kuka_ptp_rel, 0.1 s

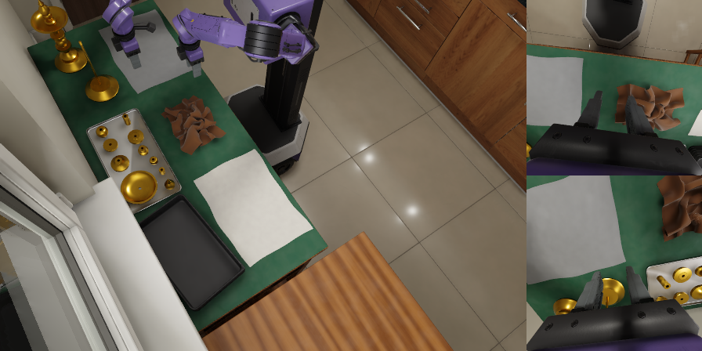R joints 124 15 53 84 104 84 -153, 535 -60 145, 0 0 -100, 0 100 0, 42. L joints 140 23 53 124 -34 -70 94, 360 59 135, 0 1 -100, 0 100 1, 42. Torso joints 686. Base. Camera 680 968 1335, -25 -33 -91, -87 49 7

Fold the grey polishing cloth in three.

R: PTP_REL {A1 -1.14, A2 -0.13, A3 -0.29, A4 0.18, A5 -0.38, A6 -1.36, A7 0.91}
L: PTP_REL {A1 -1.74, A2 -3.53, A3 0.58, A4 -2.22, A5 -0.59, A6 1.36, A7 1.01}
